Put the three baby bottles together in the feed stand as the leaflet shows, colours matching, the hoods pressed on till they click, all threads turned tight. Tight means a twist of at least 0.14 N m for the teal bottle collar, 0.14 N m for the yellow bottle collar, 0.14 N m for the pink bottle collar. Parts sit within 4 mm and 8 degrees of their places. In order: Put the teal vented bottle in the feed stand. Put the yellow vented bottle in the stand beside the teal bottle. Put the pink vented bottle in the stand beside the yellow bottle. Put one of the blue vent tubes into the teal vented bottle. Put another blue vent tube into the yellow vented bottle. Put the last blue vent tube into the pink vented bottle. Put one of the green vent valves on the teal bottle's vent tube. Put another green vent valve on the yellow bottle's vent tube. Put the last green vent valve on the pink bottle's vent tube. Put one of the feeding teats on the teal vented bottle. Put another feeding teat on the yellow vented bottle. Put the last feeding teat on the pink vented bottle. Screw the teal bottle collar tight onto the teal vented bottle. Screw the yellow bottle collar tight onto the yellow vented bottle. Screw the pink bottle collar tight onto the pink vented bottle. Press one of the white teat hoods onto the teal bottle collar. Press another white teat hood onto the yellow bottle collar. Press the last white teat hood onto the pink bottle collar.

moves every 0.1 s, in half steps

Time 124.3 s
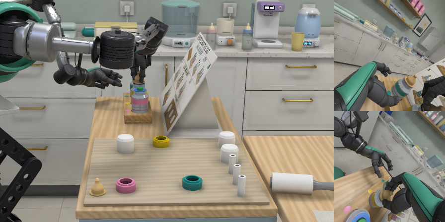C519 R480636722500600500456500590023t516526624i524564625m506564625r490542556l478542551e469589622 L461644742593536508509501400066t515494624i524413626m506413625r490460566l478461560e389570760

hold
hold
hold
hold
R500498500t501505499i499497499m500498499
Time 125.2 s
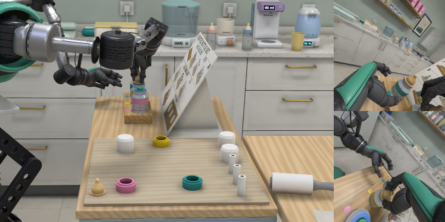C519 R481637722500600500456500590027t516524624i524566625m506566625r490543556l478542551e469589622 L461644742593536508509501400066t515494624i524413626m506413625r490460566l478461560e389570760

Rt500497500i500503500m500503500
R500496500t500498500i500503500m500503500r500499502l500499501
R498478499t500494500i500508500m500508500r500499504l500499503
R499454497t500489500i500513500m500512500r500497505l501498506
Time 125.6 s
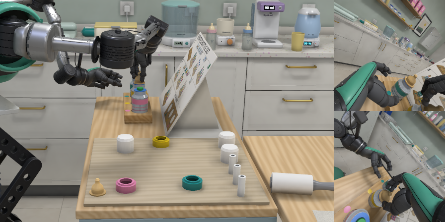C519 R480634722500600500456500590038t515520624i524573626m506573625r490542558l478540553e469589622 L461644742593536508509501400066t515494624i524413626m506413625r490460566l478461560e389570760

R497432479t500486500i500515500m500515500r500499506
R495420458t500490500e495468458
R491436424m500505500r500501503l500500502e490474433
R490464401t500499500r500500502l500500502e480488409
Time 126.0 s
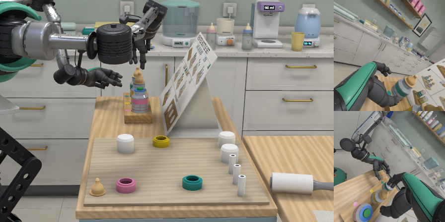C519 R479620711500600501456500590062t515508624i524585626m506585625r490541564l479539557e468583614 L461645742593536508509500400066t515494624i524413626m506413625r490460566l478461560e389570760

R487492387r500500502e470500398
R488504386l500500502
R488516386r500499501
R488518386r500499501
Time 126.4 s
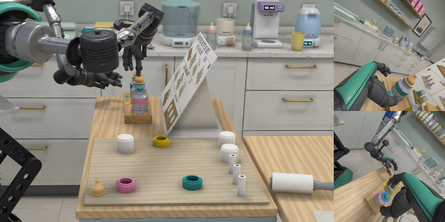C519 R477621688500600501456499590062t515508624i524585626m506585625r490540566l478539560e461584593 L461644742593536508509501400066t515494624i524413626m506413625r490460566l478461560e389570760

R488518386
R486520385
R486520385
R488520386
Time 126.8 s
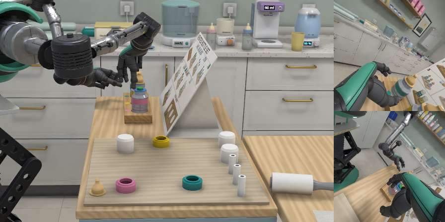C519 R474625664500600501456499590062t515508624i524585626m506585625r490540566l478539560e446583575 L461644742593536508509501400066t515494624i524413626m506413625r490460566l478461560e389570760

R487520387
R487520387
R488520386e418492454
R488520386e419500459
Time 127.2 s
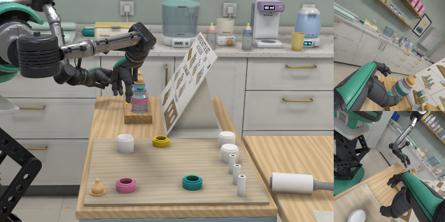C519 R472629641500600501456499590062t515508624i524585626m506585625r490540566l478539560e429581563 L460645742593536508509501400066t515494624i524413626m506413625r490460566l478461560e389570760

R488520386e419496467
R488518386e423488474
R486524385e429494481
R490516387e435496485
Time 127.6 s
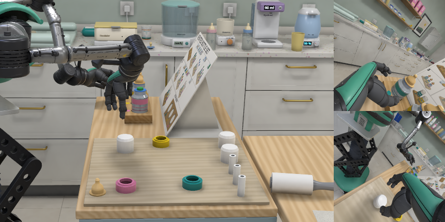C519 R469633617500600501456499590062t515508624i524585626m506585625r490540566l478539560e413580557 L461644742593536509509501400066t515494624i524413626m506413625r490460566l478461560e389570760

R490518387497500501500e446498490
R488518386
R488518386
R488520386
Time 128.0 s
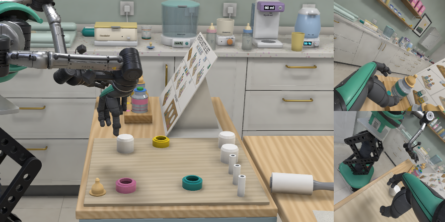C519 R467637593500600501456499590062t515508624i524585626m506585625r490540566l478539560e402579555 L460644742593536508509501400066t515494624i524413626m506413625r490460566l478461560e389570760

R490520387
R490520387
R490522387
R489526388
